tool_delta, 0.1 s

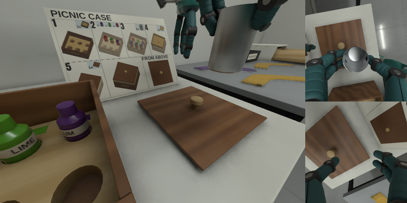R 92 32 368, 1 100 0, -1 0 100, 73, tips 0 -46 146, 12 45 147, -12 45 146. L 115 -24 184, 29 95 10, 30 0 -96, 42, tips 0 30 145, 12 -30 146, -12 -29 146. Base. Head 0 30. Camera 987, 0 50 87, 100 0 0

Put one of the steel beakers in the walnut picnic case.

R500500500500500500501t500500500i500500500m500501500 L506514510499500503485t500489497i500508498m500507498 B500500500
